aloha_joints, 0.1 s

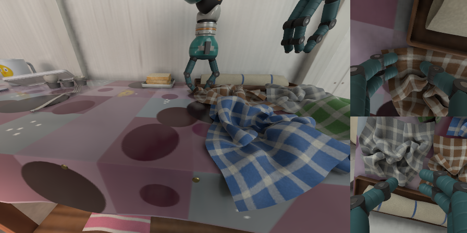R joints 118 75 -77 92 103 -94 -66, 549 -267 941, -1 -1 -100, -35 94 -1, 30, tips 0 -24 145, 12 23 146, -12 23 146. L joints 126 21 -102 51 -66 76 -29, 608 -36 821, 0 0 -100, 16 -99 0, 32, tips 0 25 146, 12 -24 147, -12 -24 147. Torso joints 375. Base. Head 6 29. Camera 185 9 925, 87 9 -48, 10 -99 0
[2.205, 0.375, -1.785, 0.884, -1.145, 1.321, -0.508, 0.26, 0.000, 0.025, 0.146, 0.012, -0.024, 0.147, -0.012, -0.024, 0.147, 2.053, 1.308, -1.342, 1.610, 1.790, -1.647, -1.154, 0.24, 0.000, -0.024, 0.145, 0.012, 0.023, 0.146, -0.012, 0.023, 0.146, 0.375, 0.000, 0.000, 0.000, 0.101, 0.499]

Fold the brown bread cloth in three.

[2.199, 0.372, -1.786, 0.881, -1.148, 1.316, -0.509, 0.26, 0.000, 0.025, 0.146, 0.012, -0.024, 0.147, -0.012, -0.024, 0.147, 2.053, 1.308, -1.342, 1.609, 1.790, -1.647, -1.154, 0.24, 0.000, -0.025, 0.145, 0.012, 0.023, 0.146, -0.012, 0.023, 0.146, 0.375, 0.000, 0.000, 0.000, 0.102, 0.499]
